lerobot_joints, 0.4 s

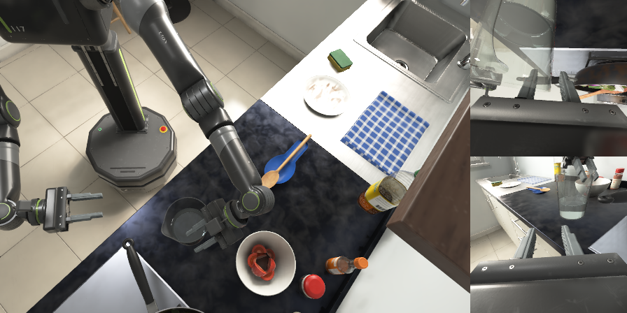R joints 44 -9 46 77 -81 90, 587 133 996, -13 98 -17, 99 13 0, 43. L joints 54 40 28 78 -89 -84, 696 401 1025, 32 -70 -64, 88 47 -8, 36. Torso joints 800. Camera 796 419 1779, -41 12 -91, 6 99 10
{"right_j1.pos": 44.3, "right_j2.pos": -9.0, "right_j3.pos": 46.2, "right_j4.pos": 77.5, "right_j5.pos": -81.3, "right_j6.pos": 90.1, "right_grip.pos": 39, "left_j1.pos": 54.0, "left_j2.pos": 39.9, "left_j3.pos": 27.5, "left_j4.pos": 78.3, "left_j5.pos": -89.1, "left_j6.pos": -83.8, "left_grip.pos": 33, "t1.pos": 799.7}

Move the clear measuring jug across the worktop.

{"right_j1.pos": 44.3, "right_j2.pos": -9.0, "right_j3.pos": 46.1, "right_j4.pos": 77.5, "right_j5.pos": -81.2, "right_j6.pos": 90.0, "right_grip.pos": 39, "left_j1.pos": 54.7, "left_j2.pos": 39.3, "left_j3.pos": 25.7, "left_j4.pos": 77.7, "left_j5.pos": -88.5, "left_j6.pos": -84.9, "left_grip.pos": 33, "t1.pos": 799.7}
